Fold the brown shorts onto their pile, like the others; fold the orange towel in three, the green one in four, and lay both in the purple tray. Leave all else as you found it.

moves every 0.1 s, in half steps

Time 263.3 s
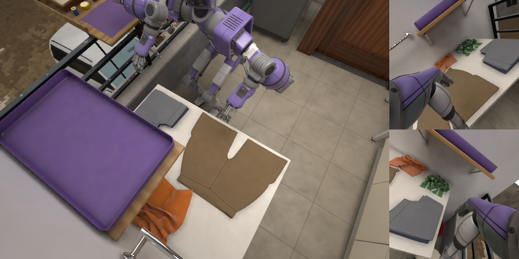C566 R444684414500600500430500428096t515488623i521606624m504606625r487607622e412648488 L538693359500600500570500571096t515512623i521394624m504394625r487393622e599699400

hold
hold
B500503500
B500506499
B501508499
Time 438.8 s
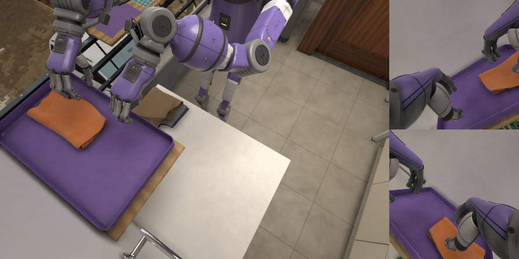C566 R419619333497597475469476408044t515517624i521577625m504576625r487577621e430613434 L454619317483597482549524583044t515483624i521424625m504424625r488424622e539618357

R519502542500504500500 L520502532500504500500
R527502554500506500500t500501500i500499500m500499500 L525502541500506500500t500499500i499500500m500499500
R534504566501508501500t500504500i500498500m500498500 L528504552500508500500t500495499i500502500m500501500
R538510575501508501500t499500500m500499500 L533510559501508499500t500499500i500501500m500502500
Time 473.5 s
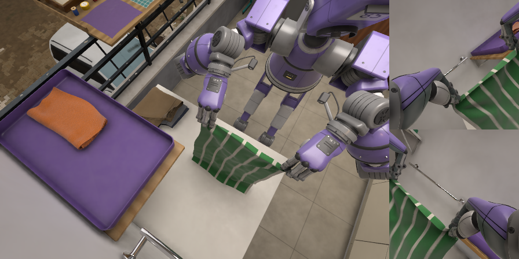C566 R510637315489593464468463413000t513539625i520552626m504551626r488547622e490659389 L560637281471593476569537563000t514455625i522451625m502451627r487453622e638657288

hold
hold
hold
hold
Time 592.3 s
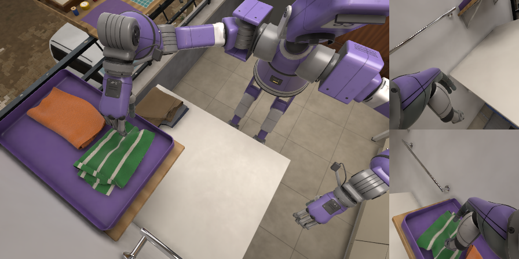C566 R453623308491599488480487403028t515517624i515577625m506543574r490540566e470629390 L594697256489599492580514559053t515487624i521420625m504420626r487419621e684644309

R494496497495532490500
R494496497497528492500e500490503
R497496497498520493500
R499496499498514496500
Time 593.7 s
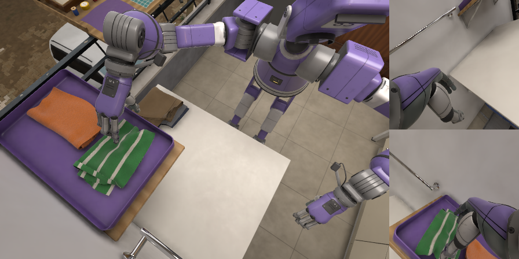C566 R452622307494599487460486409087t515493624i520603625m504587625r487574621e470628390 L594697256489599492580514559053t515487624i521420625m504420626r487419621e684644309

Rm500524502
Rt500497499m500513499r500519498
Rr500506498
hold
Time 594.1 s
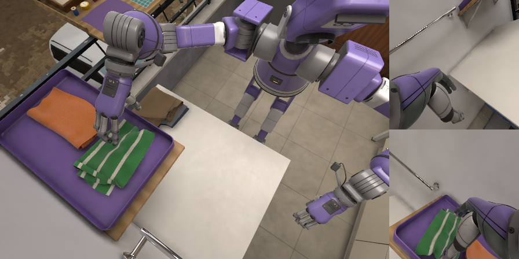C566 R452622307494599487460486409096t515488623i521606624m504605625r487605622e470628390 L594697256489599492580514559053t515487624i521420625m504419626r487419621e684644309

Rt500502501m500499500r501500500
R500502497t500509501i500495501m500494500r500495500
R497504494501502499500
R494508489503504500500i500495501m500494501r500495500
R494510486504506498500t500502500m500499500r500495500
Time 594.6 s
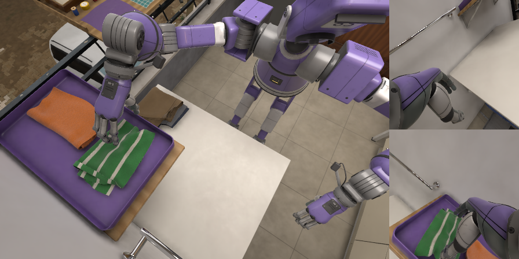C566 R452623306495599488459487410088t515497624i521600625m504600625r487601621e470628389 L594697256489599492580514559053t515487624i521420625m504419626r487419621e684644309

R491514483504506498500t500507501i500495501m500497500
R491516481504508498500t500499500i500497500
R491520481506508497500t500499500
R489522482506508497500
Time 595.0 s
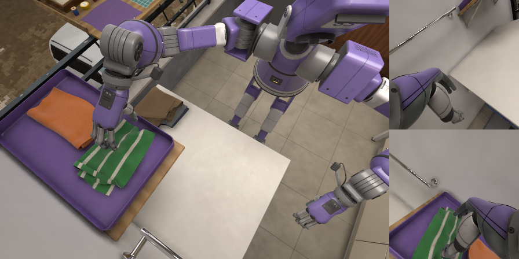C566 R450627302496600492454491412083t515498624i521596626m504597625r487597622e472627385 L594697256489599492580514559053t515487624i521420625m504419626r487419621e684644309

R491524483506508497500
R491524483506508497500t500499500
R492524485504508498500
R494526486503506500500
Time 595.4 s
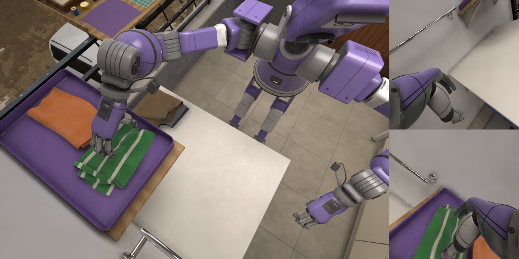C566 R448632299498600496449496414085t515497624i521597626m504597625r487597622e473628381 L594697256489599492580514559053t515487624i521420625m504420626r487419621e684644309

R494528489501506499500
R495528490501504499500
R495528493501504499500
R497528494503504500500
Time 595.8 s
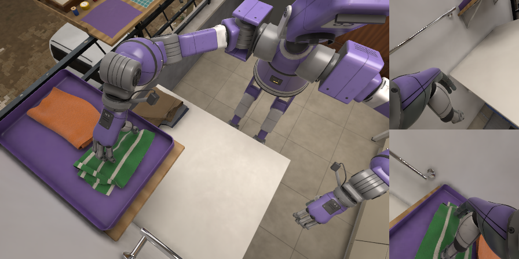C566 R447637297499600498446497416085t515497624i521597626m504597625r487597622e473631380 L594697256489599492580514559053t515487624i521420625m504420626r487419621e684644309

R499528499
R500530500
R500528500
R500524500
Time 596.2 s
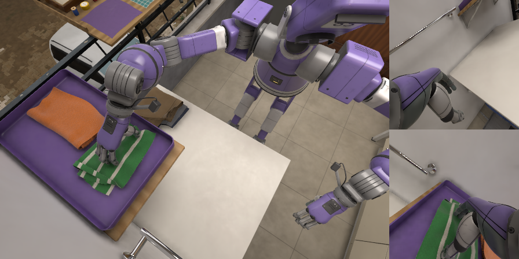C566 R447644297498600499445498417085t515497624i521597626m504597625r487597622e473634381 L594697256489599492580514559053t515487624i521420625m504419626r487419621e684644309

R500520500
R500514500
R500510500
hold
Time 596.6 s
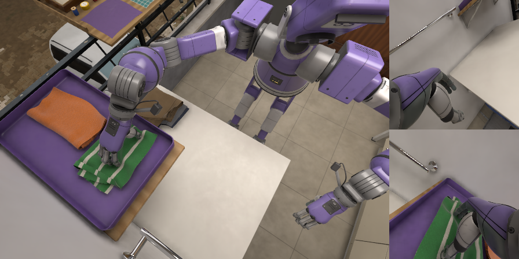C566 R447647297498600498445498417085t515497624i521597626m504597625r487597622e472636382 L594697256489599492580514559053t515487624i521420625m504420626r487419621e684644309

hold
R500502500501500499500
hold
R500496500
R500490500
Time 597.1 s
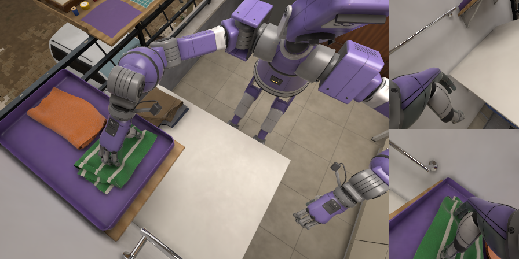C566 R447647297499600499445498417085t515497624i521597626m504597625r487597622e472636381 L594697256489599492580514559053t515487624i521420625m504419626r487419621e684644309

R500482500
R500474500
R501466501
R502462504
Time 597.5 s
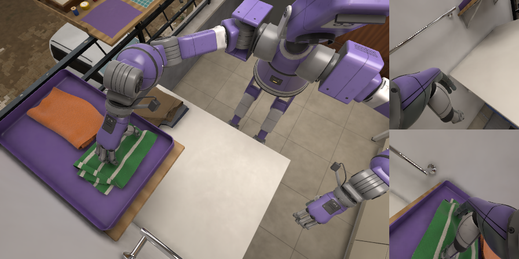C566 R447641297499600499445498417085t515497624i521597626m504597625r487597622e473633380 L594697256489599492580514559053t515487624i521420625m504419626r487419621e684644309

R503462506497498500500
R505460507496496502500
R506462511497496503500e499478510
R508462515497496503500
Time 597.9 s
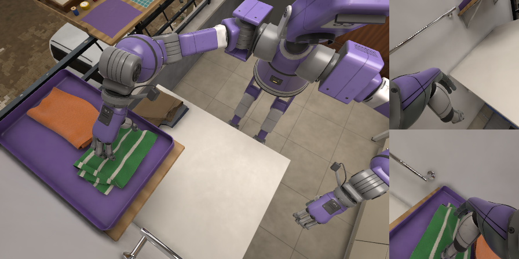C566 R448633298498600497447496416085t515497624i521597626m504597625r487597622e474628380 L594697256489599492580514559053t515487624i521420625m504420626r487419621e684644309

R511466518496496502500
R512466519494496503500
R512470522496496502500
R515472525496494502500
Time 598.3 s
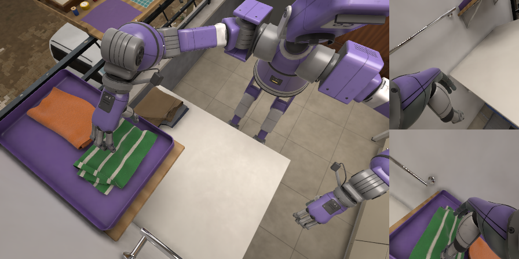C566 R450626302496600494449493414085t515497624i521597626m504597625r487597622e472627384 L594697256489599492580514559053t515487624i521420625m504419626r487419621e684644309

R515476525
R514482523497496503500
R512486519
R508492512
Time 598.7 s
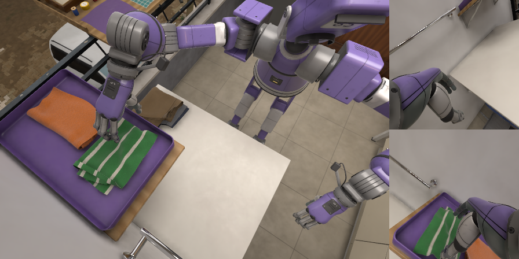C566 R453622307495599491452490413085t515497624i521597626m504597625r487597622e471626388 L594697256489599492580514559053t515487624i521420625m504420626r487419621e684644309

R505496507
hold
hold
hold
R499496504497500500500t500496500i500505500m500505500r500505500 Lt500504500i500496500m500496500r500496500
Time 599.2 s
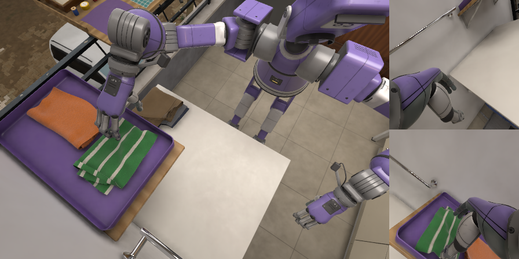C566 R453621308495599491452490413085t515497624i521597626m504597625r487597622e471626388 L594697256489599492580514559053t515487624i521420625m504419626r487419621e684644309

R496492510t500491499i500508499m500510500r500507500 Lt500509500i500490500m500490500r500490500
R494488522497502500500i500507499r500507500 Lt500514500i500485500m500485500r500485500
R494484527497502503500i500504499m500505500r500506500 Lt500517500i500483500m500483500r500486500
R493482534496504504500 Lt500517499i500487500m500483500r500484500
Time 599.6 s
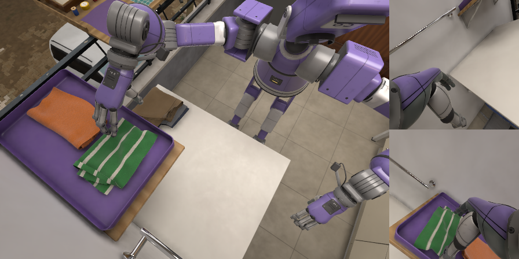C566 R453619312494599489451487414096t515488623i521605625m504606625r487605622e470626391 L594697256489599492580514559081t515501625i521404625m504405626r487405622e684644309

R492480539494504503500
R492480541494504503500 Li500495499r500492500
R494482543494504503500
R495486541494504503500
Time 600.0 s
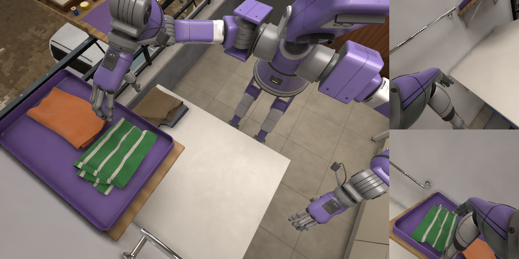C566 R451615320491598485449483416096t515488623i521606624m504606625r487607622e468627398 L594697256489599492580514559096t515512623i521395625m504394626r487393622e684644309

R495488544494502503500
R495490544494502503500
R497490545494502503500
R499492545494502503500
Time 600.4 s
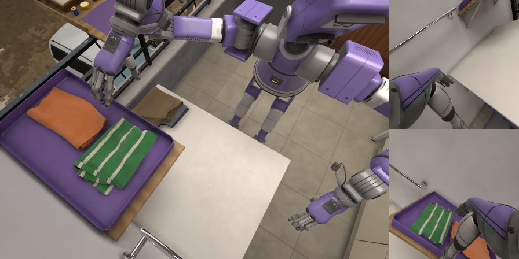C566 R450613329488597481448477418096t515488623i521606624m504606625r487607622e467628406 L594697256489599492580514559096t515512623i521394624m504394626r487393622e684644309

R499492545494502503500e498502547
R499494545494502503500
R499494545494502503500
R501496541494502503500
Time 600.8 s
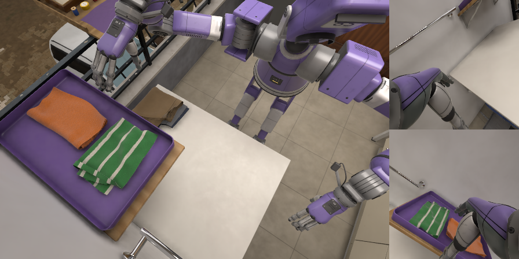C566 R450611339485596477447472420096t515488623i521606624m504606625r487607622e467630416 L594697256489599492580514559096t515512623i521394624m504394626r487393622e684644309

R500498535494502503500
R501498525
R501500520499500501500
hold
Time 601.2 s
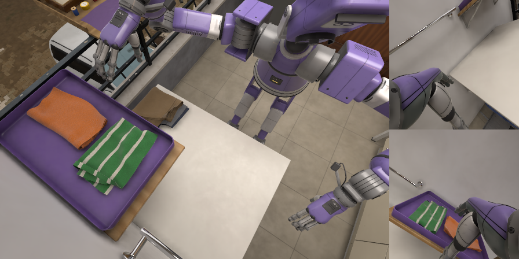C566 R450611345483595474447469421096t515488623i521606624m504606625r487607622e467631422 L594697256489599492580514559096t515512623i521394624m504394626r487393622e684644309

hold
hold
hold
hold
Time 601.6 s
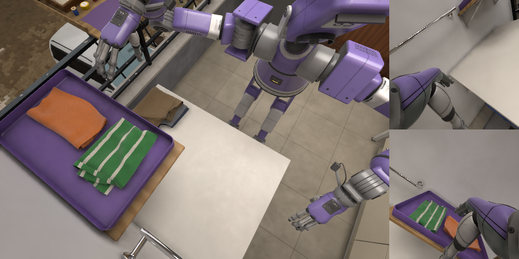C566 R450611345483595474447469421096t515488623i521606624m504606625r487607622e467631423 L594697256489599492580514559096t515512623i521394624m504394626r487393622e684644309

hold
hold
hold
hold
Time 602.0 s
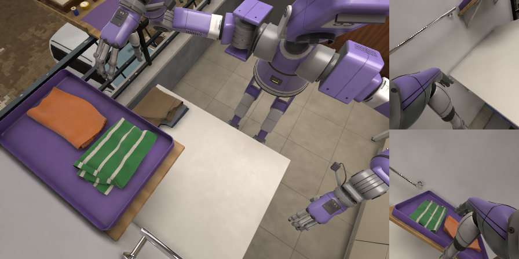C566 R450611345483595474447469421096t515488623i521606624m504606625r487607622e467631423 L594697256489599492580514559096t515512623i521394624m504394626r487393622e684644309

hold
hold
hold
hold
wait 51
done
